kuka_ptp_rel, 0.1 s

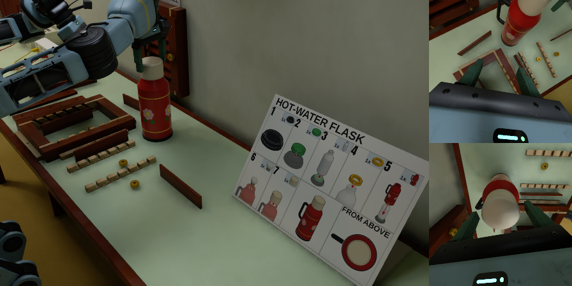R joints 131 10 -87 54 -82 102 113, 623 -90 261, 0 1 -100, -93 -37 0, 94. L joints 109 27 -57 117 -109 99 47, 494 56 264, 42 -28 -86, -55 -83 0, 70. Torso joints 391. Base. Camera 121 -1189 740, 47 70 -54, 83 -56 0

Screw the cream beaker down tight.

R: PTP_REL {A1 1.09, A2 1.38, A3 0.73, A4 1.94, A5 0.38, A6 0.28, A7 0.85}
L: PTP_REL {A1 0.05, A2 -0.15, A3 -0.07, A4 -0.12, A5 -0.05, A6 0.03, A7 0.02}
